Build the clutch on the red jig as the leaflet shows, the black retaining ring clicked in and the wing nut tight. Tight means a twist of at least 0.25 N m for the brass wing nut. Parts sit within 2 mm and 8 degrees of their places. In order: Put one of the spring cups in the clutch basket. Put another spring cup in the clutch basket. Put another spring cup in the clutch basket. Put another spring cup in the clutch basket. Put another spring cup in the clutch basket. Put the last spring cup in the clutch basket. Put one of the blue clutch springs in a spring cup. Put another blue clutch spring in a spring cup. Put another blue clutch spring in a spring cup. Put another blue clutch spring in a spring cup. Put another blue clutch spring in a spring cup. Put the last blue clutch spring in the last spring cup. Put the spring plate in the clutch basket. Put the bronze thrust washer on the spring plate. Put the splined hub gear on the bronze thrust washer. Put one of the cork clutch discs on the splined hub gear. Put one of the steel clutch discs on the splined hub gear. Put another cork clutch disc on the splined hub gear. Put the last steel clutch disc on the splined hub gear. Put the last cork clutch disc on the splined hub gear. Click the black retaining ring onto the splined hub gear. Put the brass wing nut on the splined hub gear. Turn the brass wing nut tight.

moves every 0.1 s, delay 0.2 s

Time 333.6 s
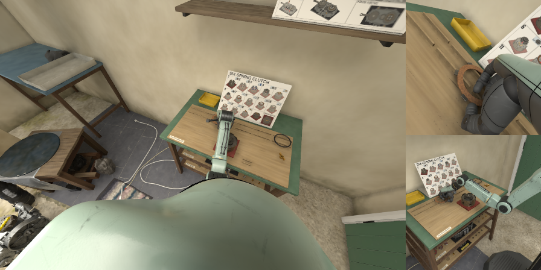C553 R531687408501600507510493599012t522534629i523578631m508552586r487550576e517655298

R500499503
R500496503
R500493504
R500491504
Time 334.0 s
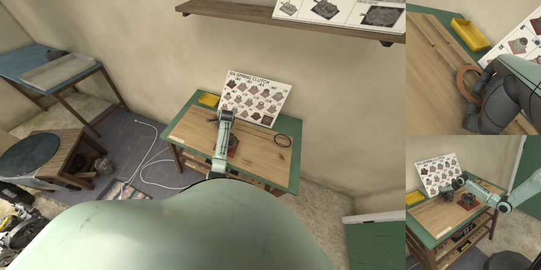C553 R531686408501600507510493599012t522534629i523578631m508552589r487548580e517655298

R500489503
R500491502
R500497503
R500502503
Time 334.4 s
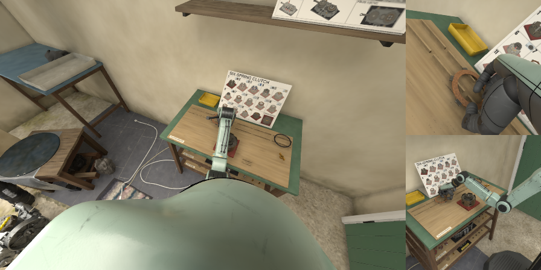C553 R532681409501600508510492599012t522534629i523578631m508552589r487548580e517655299

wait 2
Rt500500501i500501502m500500501
Rt501494508i499509511m499501512
Rt500477519i501527519m498509535
Rt501466519i502535516m499541554
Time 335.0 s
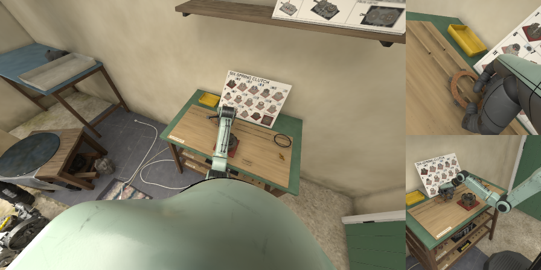C553 R532680408501600507510493599013t522534629i523579632m508552590r487548580e517654300

Rt499465510i505530507m501567545
Rt498477501i507515500m502560522
Rt497487497i505509498m502534503
Rm501512499
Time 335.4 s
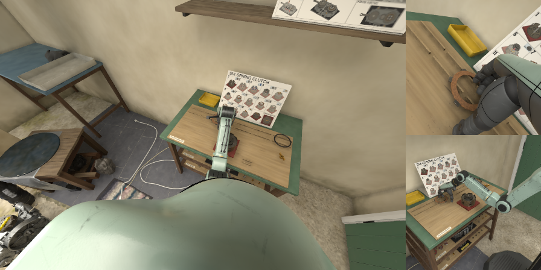C553 R532680408501600507510493599097t522495650i526619651m507604650r487548580e517654299

Rt499497499
hold
hold
hold
hold
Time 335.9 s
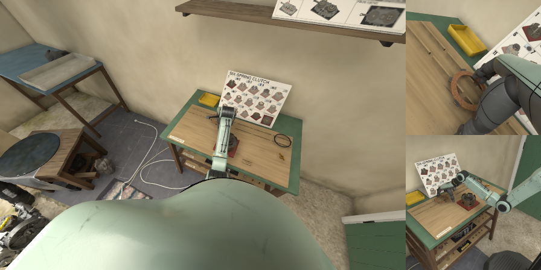C553 R532680408501600507510493599115t520487647i530625649m509625650r487548580e517654300

R500498510499505499500
R500495516498510499500
R499496520497513498500
R500499521496515498500
R500501521497515498500
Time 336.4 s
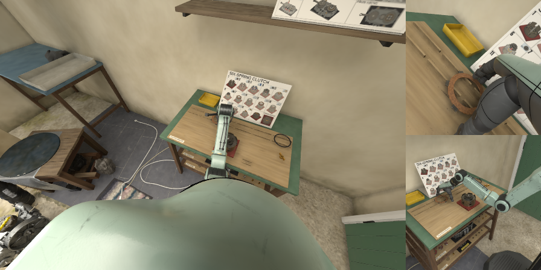C553 R532678411502600506517494598115t520487647i530625649m509625650r487548580e516653303

R500504520498513498500
R499505514499508498500
hold
hold
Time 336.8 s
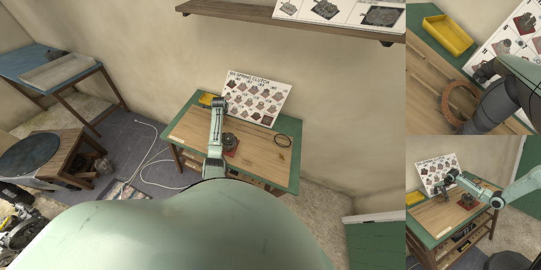C553 R532678418505600500539498592115t520487647i530625649m509625650r487548580e514647312

R500502503500499500500
hold
hold
hold
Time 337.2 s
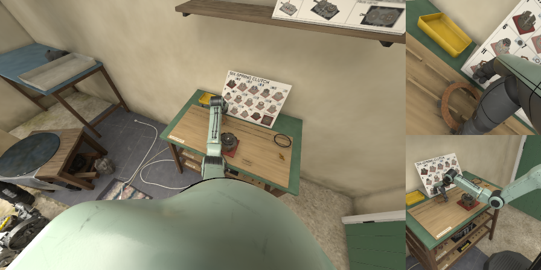C553 R532678419506600500540498591115t520487647i530625649m509625650r487548580e513646313

hold
hold
R500503504
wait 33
R500509504500501500500
R500514504
R499516503
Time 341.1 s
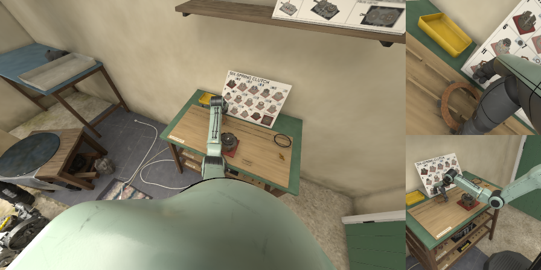C553 R532678419506600500540498592115t520487647i530625649m509625650r487548580e513646313

R499514504
R500512504500501500500
R500509504
hold
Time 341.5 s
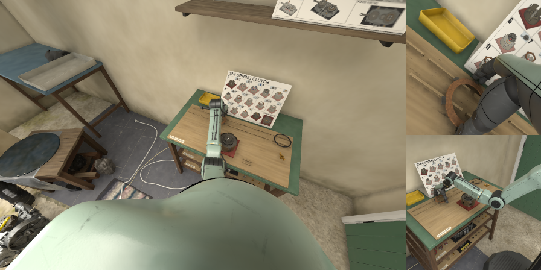C553 R532683419506600500541498591115t520487647i530625649m509625650r487548580e513647312

R500504504
R500504504i501500500
hold
Rt500501500m499500500
hold
Rm499501500
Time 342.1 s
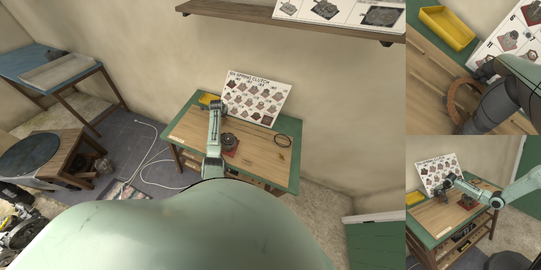C553 R532685419505600500542498591115t519486647i531626649m509625650r487548580e513647312

hold
Rt500508502i500494501m500498500
Rt500510502i499491501m500495500
Rt500505501i499497501
Rt500506502i499499501m501498501
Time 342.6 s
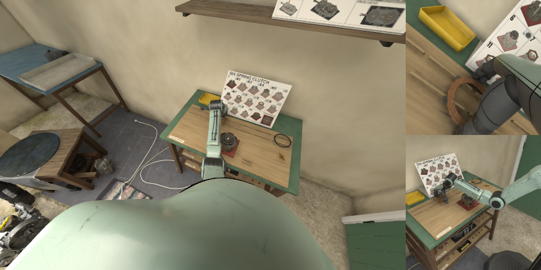C553 R532685419506600500542498591115t519487647i531625649m508626650r487548580e513647312

Rt500509502i499499501m501496501r500501497
Ri499497501r500500496
hold
Rm501496500r500500497
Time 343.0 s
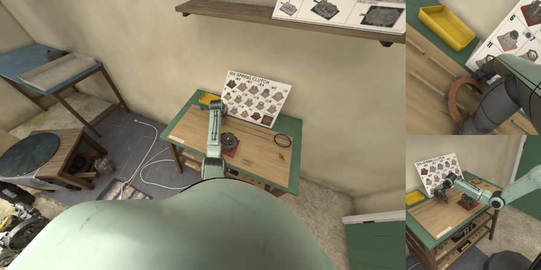C553 R532685419505600500542498591114t519490648i531621650m508625650r487548579e513647312

Rt500507502r500500497
hold
Rm501495501r500501498
hold
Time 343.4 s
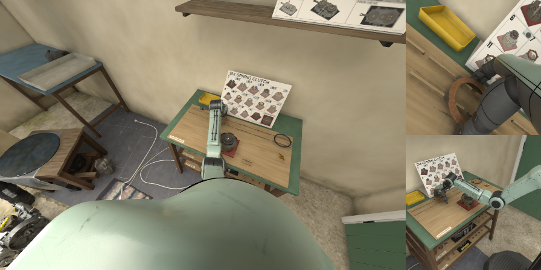C553 R532685419505600500542498591113t519490648i531620650m507626649r487549574e513647312

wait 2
R500500502500499500500t499507501i500499500r500501499
R500495500
R501490496500499500500
R502486492500498499500
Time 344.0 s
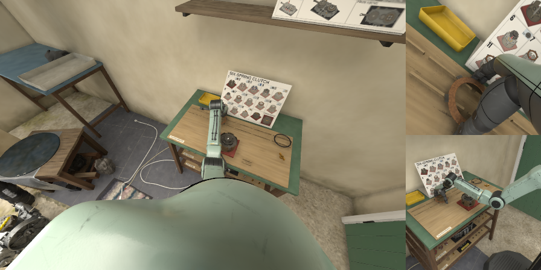C553 R532684419505600499541498591113t519491648i531620651m507626650r487550572e513647312

R503485487500496499500
R503484482499494500500
R503482477499493501500
R505480473499492500500
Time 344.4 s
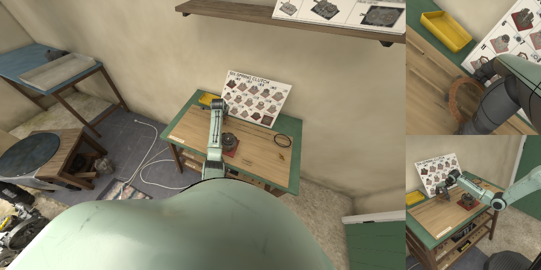C553 R532678415506600500539498592113t519491648i532620650m507626650r487551571e514650308

R506478468499491500500
R506476465499490500500
R506478461499488500500
R507482458499487500500
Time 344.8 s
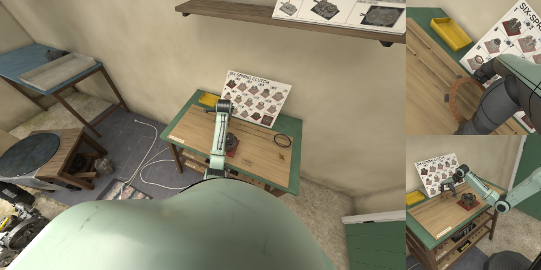C553 R535667400506600501526497596113t519491648i532620650m507626650r487551571e516654300

R508489456498487501500
R508497456498488501500
R507507461498489500500
R505514468498491500500
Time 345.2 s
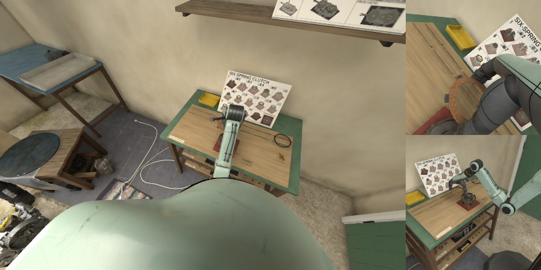C553 R537659384506600503510496599113t519491648i532620650m508626650r487551571e519659290

R504517478499494500500
R503516487499497500500
R501510495
hold
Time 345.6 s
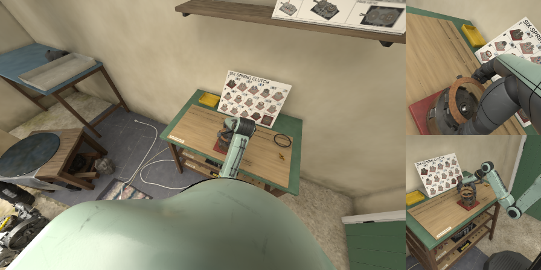C553 R540662366506600503495497600113t519491648i532620650m508626650r487551571e518663278

R500502502499500501500
Rt501506502i498499500
hold
hold
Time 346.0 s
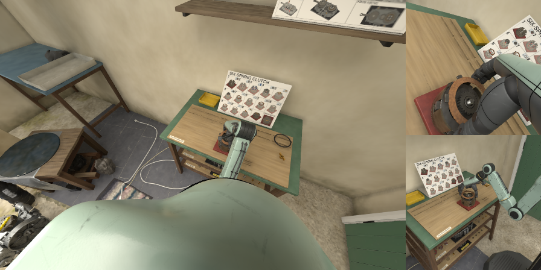C553 R540665363505600502493498600113t519491648i532620650m508626650r487551571e518664276

hold
R501501502
hold
R500501502
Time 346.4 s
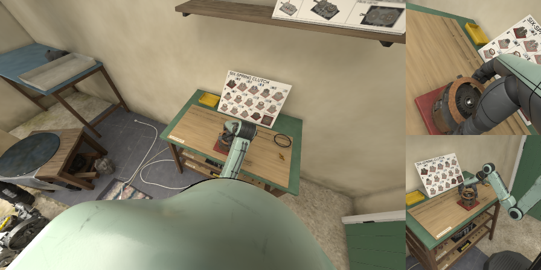C553 R540665363505600502493498600113t520491649i531620650m507626650r487551571e518664276

Rt499506501
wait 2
R500505501503498500500
R500508499506497500500
R500509498507498500500
